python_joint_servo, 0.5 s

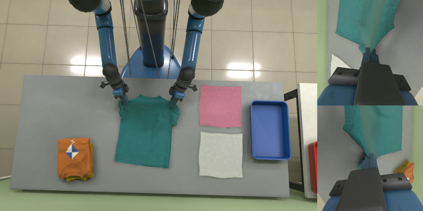R joints -10 -32 117 14 -49 -90, 354 -128 104, 55 28 -79, 82 -2 57, 3. L joints -8 -31 117 16 -50 -89, 357 132 104, 55 -28 -79, -83 -8 -55, 6. Torso joints 787. Base. Camera 600 58 1452, -17 0 -99, -3 100 1
right.servo_j([-0.169, -0.556, 2.044, 0.243, -0.860, -1.574])
right.gripper.move(0.003)
left.servo_j([-0.132, -0.548, 2.039, 0.277, -0.874, -1.555])
left.gripper.move(0.006)
torso.move(0.787)
base.move(0.000, 0.000, 0.000)

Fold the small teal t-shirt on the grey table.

right.servo_j([-0.179, -0.633, 1.912, 0.340, -0.665, -1.673])
right.gripper.move(0.002)
left.servo_j([-0.124, -0.625, 1.910, 0.390, -0.697, -1.675])
left.gripper.move(0.004)
